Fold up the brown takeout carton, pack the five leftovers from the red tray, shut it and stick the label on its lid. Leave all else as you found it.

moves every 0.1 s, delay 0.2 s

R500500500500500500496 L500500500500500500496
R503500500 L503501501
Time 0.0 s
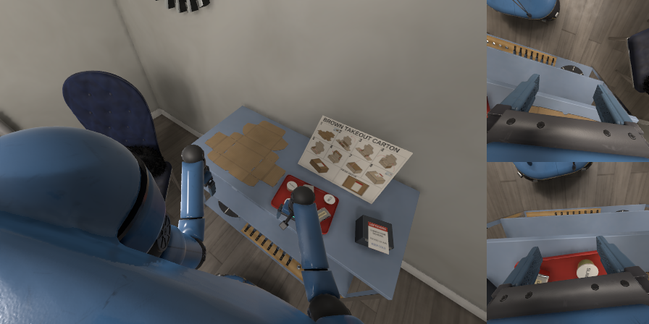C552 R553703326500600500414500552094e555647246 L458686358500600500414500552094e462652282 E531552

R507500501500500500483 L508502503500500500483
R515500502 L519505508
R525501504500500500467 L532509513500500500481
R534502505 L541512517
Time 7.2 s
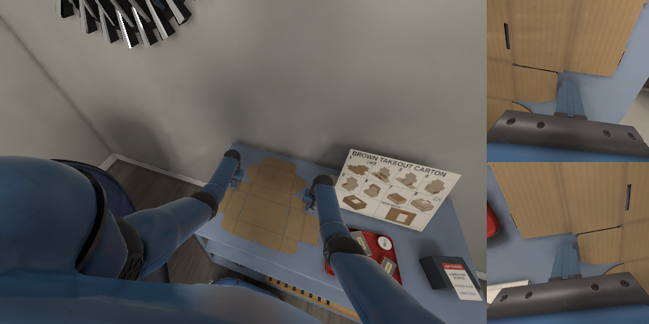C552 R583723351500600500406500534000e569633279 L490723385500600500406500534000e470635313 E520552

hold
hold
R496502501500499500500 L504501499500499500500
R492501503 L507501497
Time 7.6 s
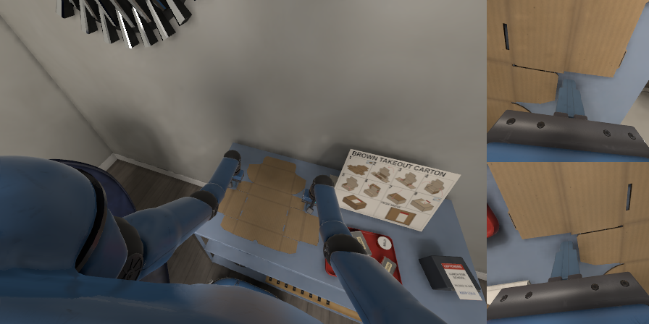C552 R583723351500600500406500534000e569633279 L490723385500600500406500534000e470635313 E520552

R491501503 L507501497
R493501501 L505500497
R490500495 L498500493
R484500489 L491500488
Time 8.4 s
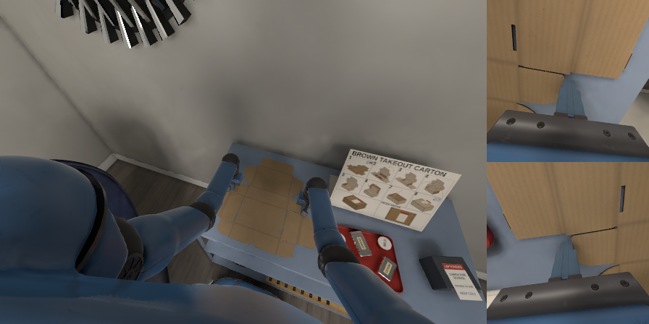C552 R575723347501600500406501534000e564639271 L486723378499600500406499533000e467641304 E520552

R494486502 L505486498
R493484503 L508484498
R491483504 L510483497
R491485503 L510486496
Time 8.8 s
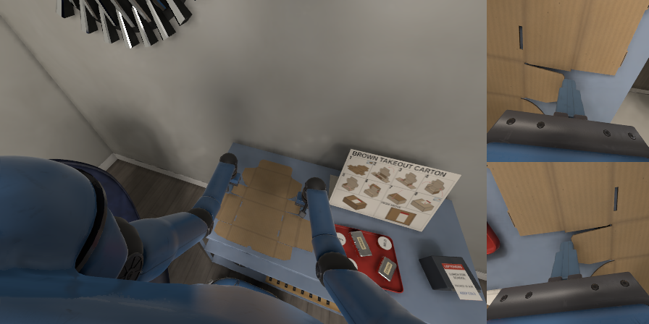C552 R573718346501600500406501534000e563641269 L486717377499600501406499533000e467643301 E520552

R500499500 L500500500
R510514497 L490515503
R510522497 L491522504
R505520499 L496520503
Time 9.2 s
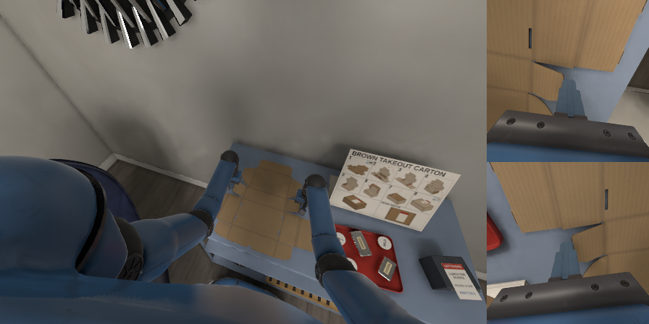C552 R575718346500600500406500533000e564641269 L485718377500600500406500534000e467643301 E520552

R498506500 L502507499
R492491502 L508491496
R488483503 L511482495
R485480504 L514480494
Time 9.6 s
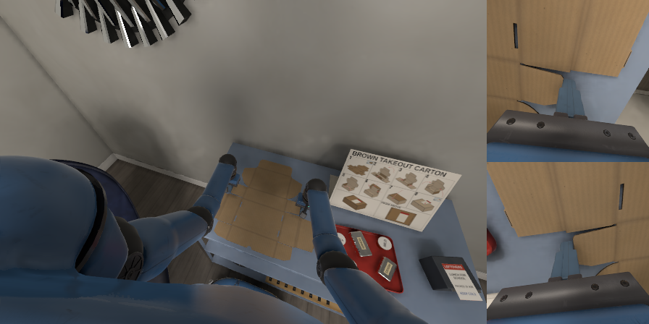C552 R574720346500600500406500533000e563640269 L486720377500600500406500533000e467642302 E520552

R482482505 L517483493
R479486506 L520487493
R477491507 L522491492
R476495508 L522495492
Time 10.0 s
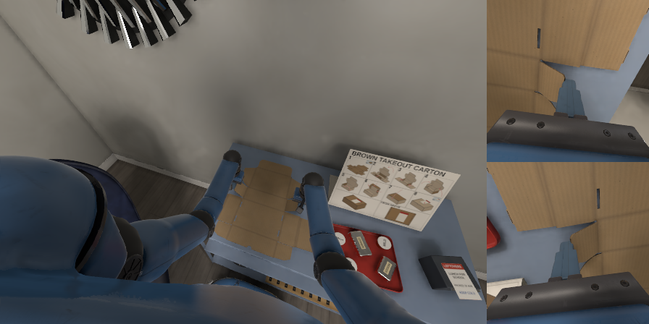C552 R568711349501600501406501534000e561640270 L492711376499600501406499534000e469643300 E520552

R478495508 L521495493
R479496507 L521496492
R480500507 L520500492
R480504507 L520504492
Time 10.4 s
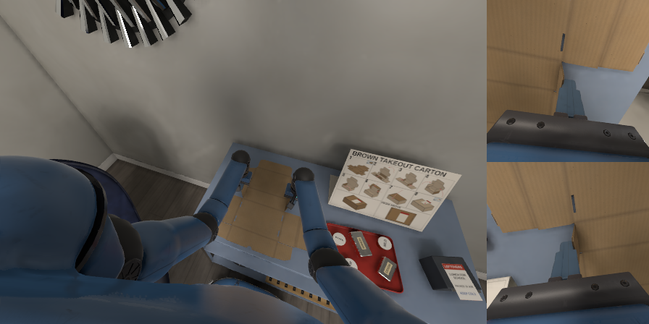C552 R558709351500600500406500533000e558639272 L502709371500600500406500534000e472643298 E520552

R481509506 L519509493
R483513506 L516513495
R487516505 L513516496
R490517504 L510517496
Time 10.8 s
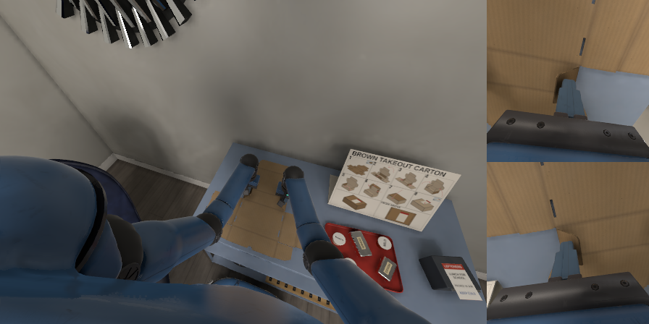C552 R550713355500600500406500533000e554636277 L510713369500600500406500534000e475643298 E520552

R493516502 L507517497
R495514501 L504515498
R498509500 L502508499
R500500500 L500500500
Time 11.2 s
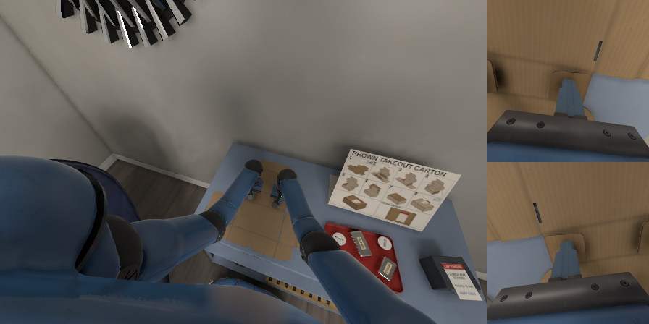C552 R546720356500600500406500533000e553632282 L513720367500600500406500534000e477641299 E520552

R504490499 L497490501
R509480497 L492480503
R515477494 L485477506
R521480492 L478480507
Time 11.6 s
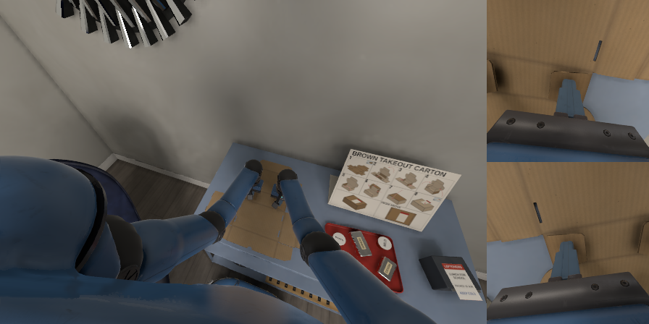C552 R548716355500600500406500533000e554634278 L512716368500600500406500534000e476642298 E520552

R526487490 L474487508
R526494490 L474494509
R517498494 L484498506
L495500502
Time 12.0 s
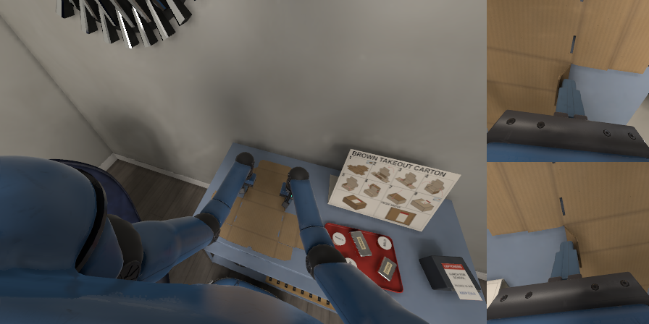C552 R558710352500600501406500533000e558639272 L501710372500600500406500534000e471643298 E520552

hold
hold
L500499500
hold
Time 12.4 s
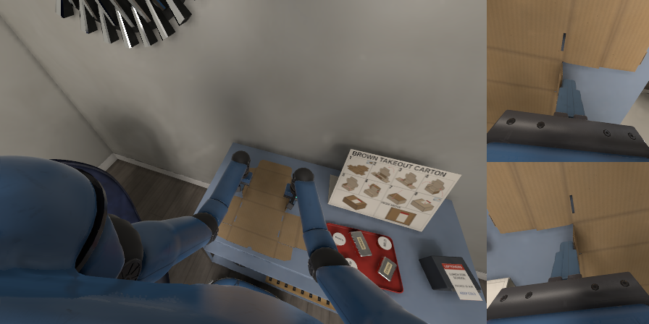C552 R560710351500600500406500533000e558639272 L500710372500600500406500534000e471643298 E520552

hold
L500499500
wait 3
R508500483 L484500491
R514501466 L468501482
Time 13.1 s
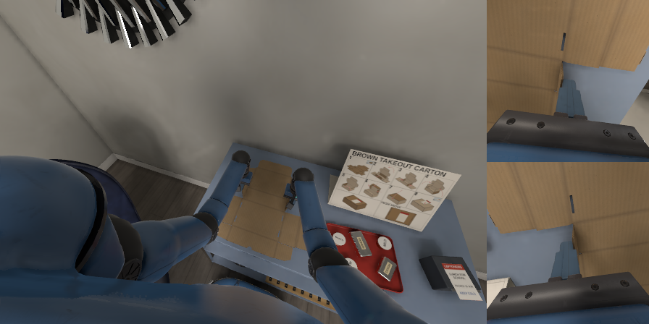C552 R560710350500600501406500533000e558639272 L499710372500600500406500534000e471643298 E520552

R509504455 L465503471
R500504451 L468504463
R497505449 L470505459
R496506450 L472506459
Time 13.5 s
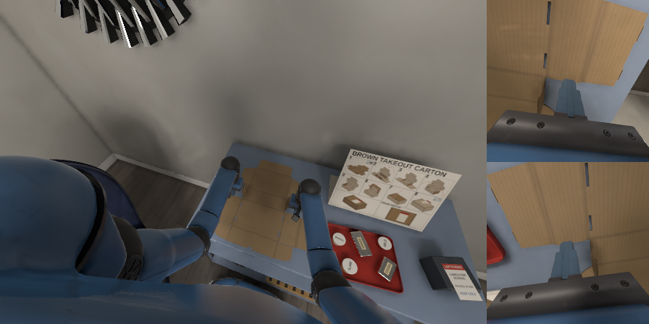C552 R563711333500600501406500533000e559648253 L486711361500600500406500534000e463649284 E520552

R497507451 L472506460
R497507452 L472506461
R496508454 L474508463
R496510458 L477510466
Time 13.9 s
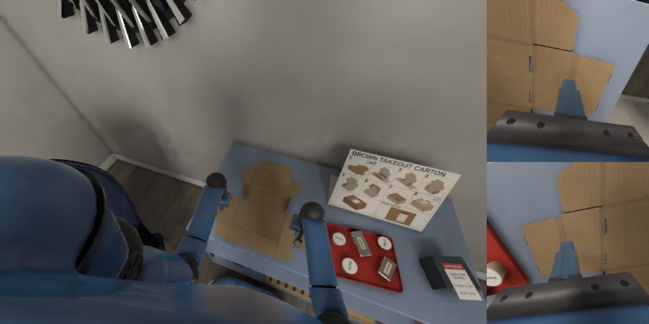C552 R562714311500600501406500533000e558652231 L473714343500600500406500534000e457653264 E520552

R496514468 L483514472
R495518479 L490517481
R496517491 L497516490
R497513498 L501513496
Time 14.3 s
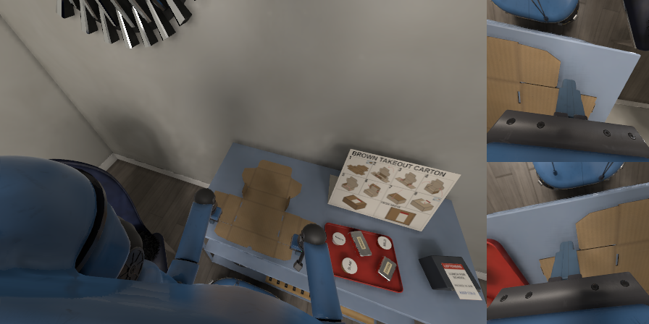C552 R560720297500600501406500533000e558653218 L466720331500600500406500534000e455652252 E520552

R495506502 L505507498
R493502503 L507502498
R492502503 L507500497
R492501503 L505499498
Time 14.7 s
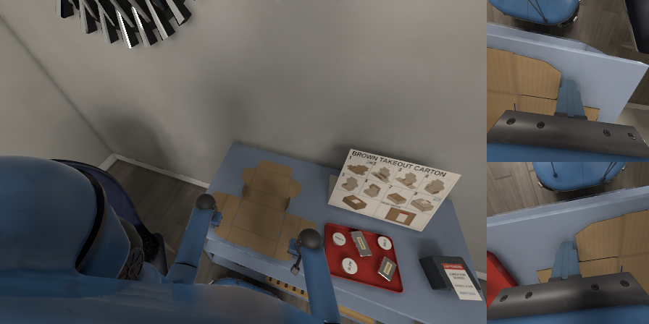C552 R558723297501600500406501533000e557653218 L467723329500600500406500533000e454652251 E520552

R494497502 L502495500
R494491503 L502490500
R494485503 L504486498
R493482503 L507483496
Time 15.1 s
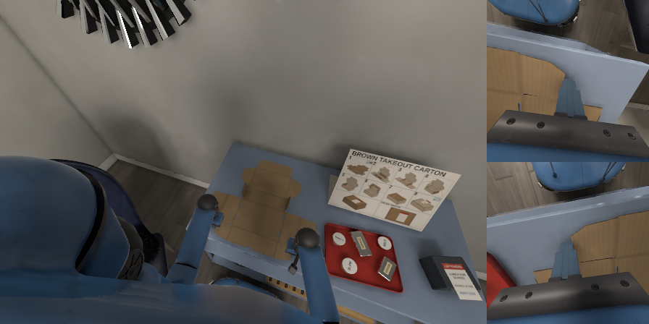C552 R557721297501600500406501533000e558653217 L468721329499600500406499533000e454652250 E520552

R492482503 L510483496
R492486504 L509487496
R500500501 L499501500
R510514498 L490515503
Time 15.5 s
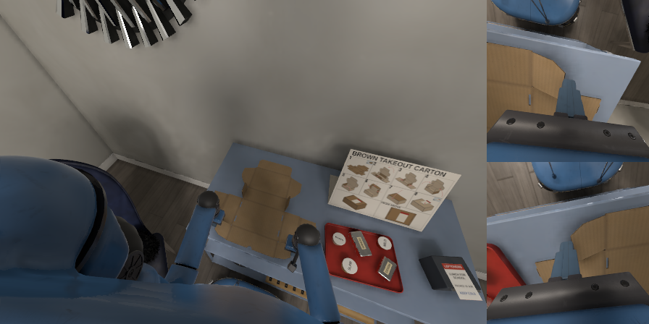C552 R554714298501600500406501533000e558653218 L471713328499600501406499533000e454652250 E520552

R510521497 L491522503
R504520499 L496520501
R497507501 L502506499
R492491502 L508492497
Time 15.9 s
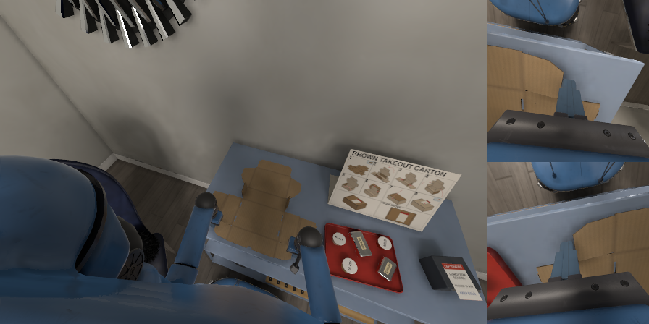C552 R558722297500600500406500533000e558652217 L467721329500600500406500534000e455652250 E520552

R489483503 L511483496
R486480505 L513481494
R483481507 L517483493
R480485508 L520486492
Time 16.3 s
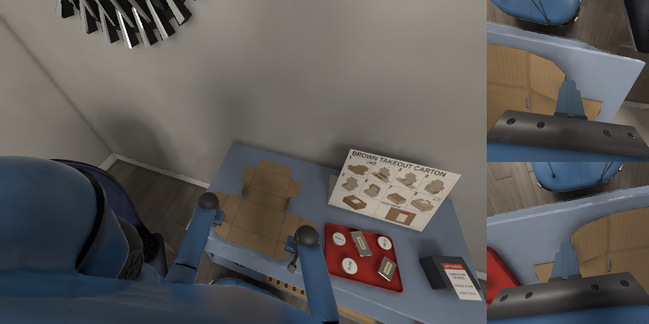C552 R554716298501600500406501533000e558653219 L471715328499600501406499533000e454652250 E520552

R477490509 L522490491
R477494509 L522495492
R478495508 L521495494
R479496507 L520496493
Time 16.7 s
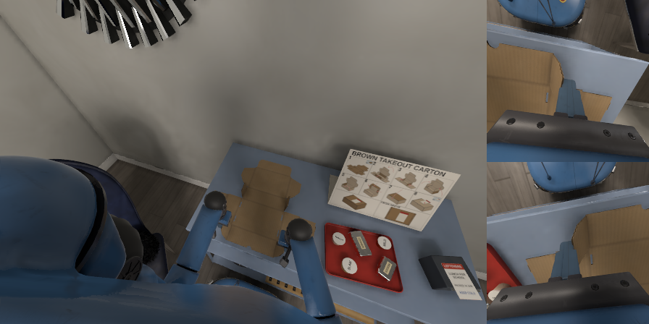C552 R545710301501600500406501533000e558653222 L480710324499600500406499533000e452652250 E520552

R479500507 L521500492
R480505507 L521504492
R482510507 L519509493
R484513506 L516513494
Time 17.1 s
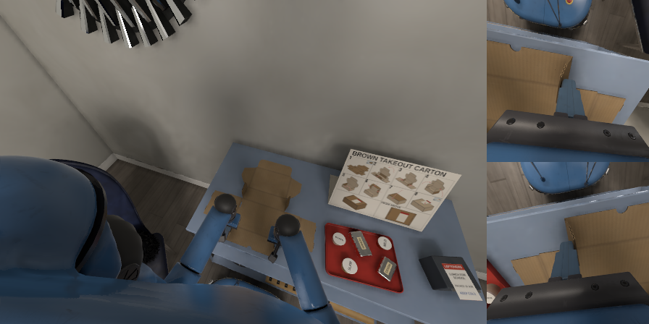C552 R536710304500600500406500533000e557653227 L489710321499600500406499534000e451652251 E520552

R486515504 L513516495
R489517504 L510518496
R493517503 L507517498
R496514501 L504514498
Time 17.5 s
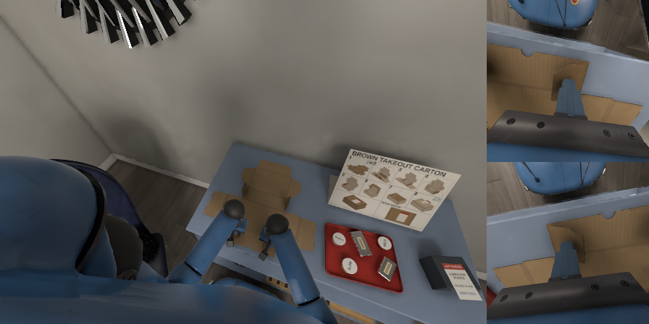C552 R530717307500600500406500533000e555652231 L495717319500600500406500534000e451652253 E520552

R498508500 L502508499
R500501500 L500501500
R504491499 L496489502
R509480497 L491479504
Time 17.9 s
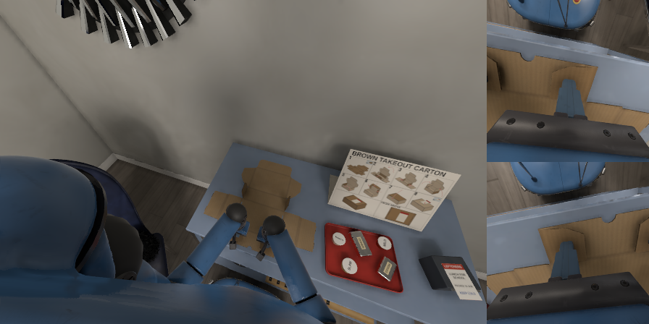C552 R529721307500600501406500533000e555652232 L496720319500600500406500534000e451652253 E520552

R515477494 L485477505
R521480492 L479481507
R526487490 L475488508
R526494490 L475494509
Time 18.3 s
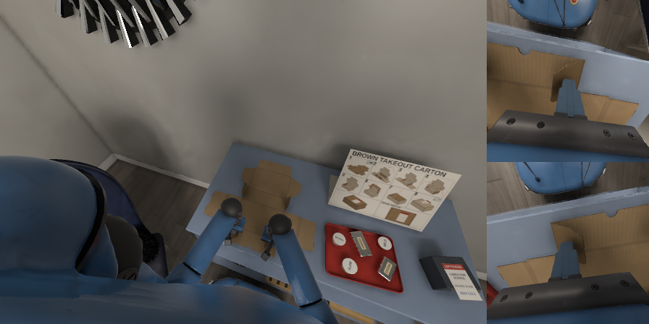C552 R535712305500600500406500533000e557653227 L490711321500600500406500534000e451652251 E520552

R516498494 L484497506
R505500499 L494499503
hold
R500500500
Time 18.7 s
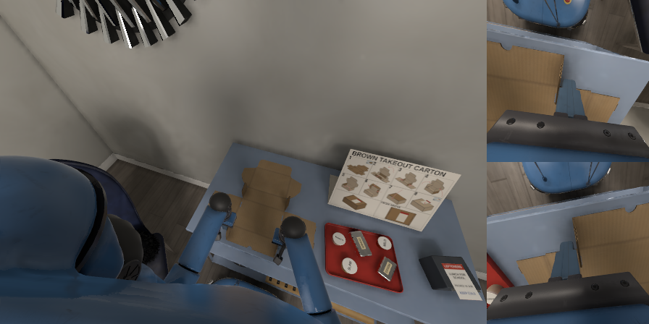C552 R542710302500600500406500533000e558653223 L482710323500600500406500534000e452652250 E520552

hold
hold
hold
hold
hold
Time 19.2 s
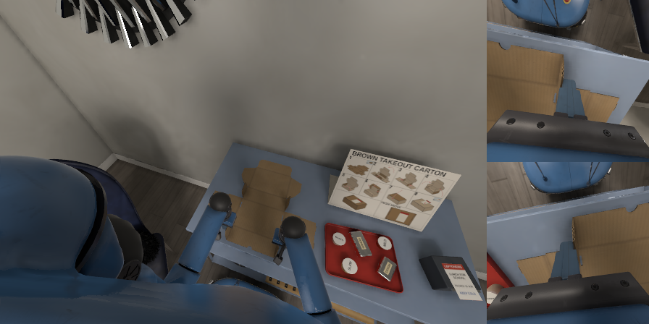C552 R542710302500600500406500533000e558653223 L482710324500600500406500534000e452652250 E520552

R520500500 L484500512
R540501500 L469501525
R548503505 L467503534
R549506512 L469506539
R550507515 L471507542
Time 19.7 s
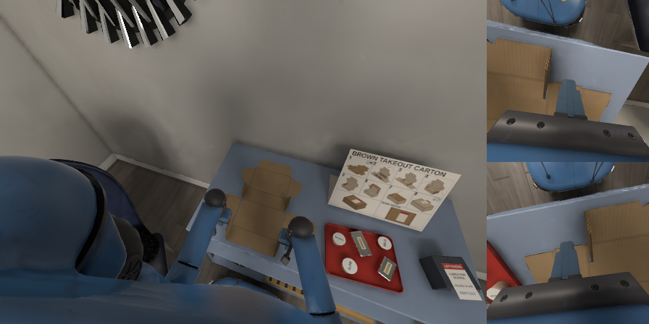C552 R554711303500600500406500533000e558653223 L474710331500600500406500533000e455653255 E520552

R549507515 L471508543
R548508516 L472509542
R545510515 L475509539
R534514512 L482513531
